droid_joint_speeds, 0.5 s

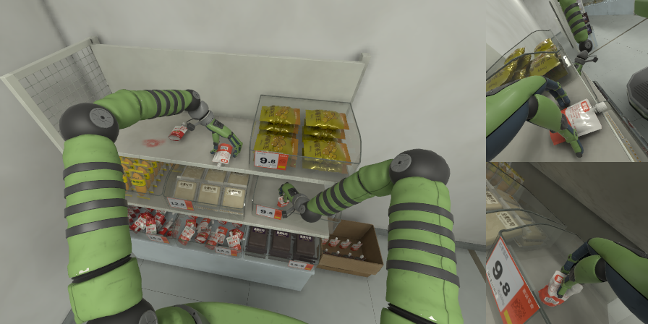R joints 4 63 6 111 -9 -47 -35, 681 -67 796, 39 9 -92, 80 45 39, 7, tips 14 24 146, 23 45 144, 7 46 144. L joints 18 46 22 75 3 61 -93, 696 219 1026, 0 -2 -100, -2 100 -2, 82, tips 15 7 143, 23 -90 144, 6 -89 144. Torso joints 533. Camera 54 15 1648, 69 13 -71, 18 -98 0

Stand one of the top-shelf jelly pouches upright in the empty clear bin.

[-0.23, 0.10, -0.04, -0.25, 0.40, 0.30, -0.03, 1.00, 0.000, 0.000, 0.000, 0.000, 0.000, 0.000, 0.000, 0.000, 0.000, 0.00, 0.00, 0.00, 0.00, 0.00, 0.00, 0.00, 0.31, 0.000, 0.000, 0.000, 0.000, 0.000, 0.000, 0.000, 0.000, 0.000, 0.000]
